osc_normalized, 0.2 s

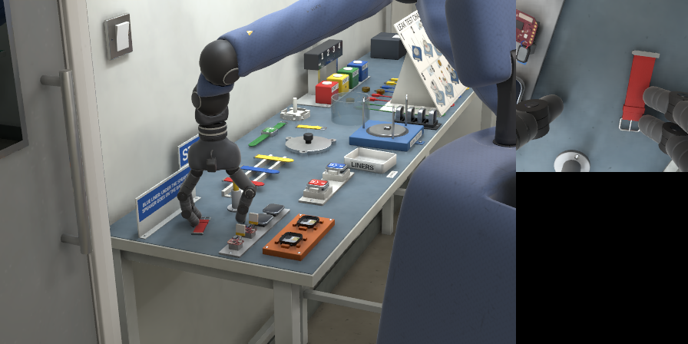R 716 116 23, 0 0 -100, 64 77 0, 76, tips 0 -49 175, 15 49 177, -15 48 177. Base. Camera -744 992 768, 77 -52 -36, -57 -82 -3

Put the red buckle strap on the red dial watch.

[0.005, 0.020, 0.027, 0.000, 0.000, 0.000, 0.29, 0.000, 0.045, -0.056, 0.000, -0.044, -0.061, 0.000, -0.045, -0.060, 0.000, 0.000, 0.000]
